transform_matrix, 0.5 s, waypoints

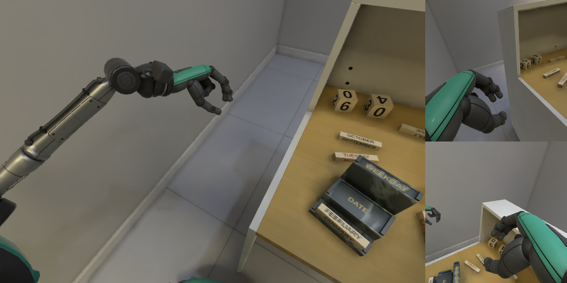R 434 -400 405, 7 58 -81, 90 32 30, 42, tips 15 18 124, 24 75 125, 6 75 125, -10 40 66, -21 39 60. L 532 116 146, 6 -57 -82, -90 32 -29, 25, tips 15 -27 124, 24 -66 126, 6 -67 125, -10 -40 66, -22 -39 59. Base. Head 15 40. Camera 170 21 469, 59 21 -78, 26 -96 -6
right matrix: -0.433 0.898 0.071 0.434 0.750 0.316 0.581 -0.400 0.500 0.305 -0.811 0.405; gripper: 0.042; thumb: 0.015 0.018 0.124; index: 0.024 0.075 0.125; middle: 0.006 0.075 0.125; ring: -0.010 0.040 0.066; little: -0.021 0.039 0.060
left matrix: -0.429 -0.901 0.062 0.532 -0.757 0.322 -0.568 0.116 0.492 -0.291 -0.821 0.146; gripper: 0.025; thumb: 0.015 -0.027 0.124; index: 0.024 -0.066 0.126; middle: 0.006 -0.067 0.125; ring: -0.010 -0.040 0.066; little: -0.022 -0.039 0.059
base: 0.000 0.000 0.000
head: 0.269 0.697

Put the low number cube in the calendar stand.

right matrix: -0.434 0.898 0.071 0.433 0.751 0.317 0.580 -0.398 0.498 0.305 -0.812 0.406; gripper: 0.041; middle: 0.006 0.074 0.125
left matrix: -0.430 -0.901 0.063 0.531 -0.757 0.321 -0.570 0.116 0.493 -0.293 -0.819 0.147; gripper: 0.024; thumb: 0.015 -0.026 0.124; index: 0.024 -0.066 0.125; ring: -0.010 -0.040 0.065; little: -0.021 -0.039 0.059
base: -0.029 0.010 0.210
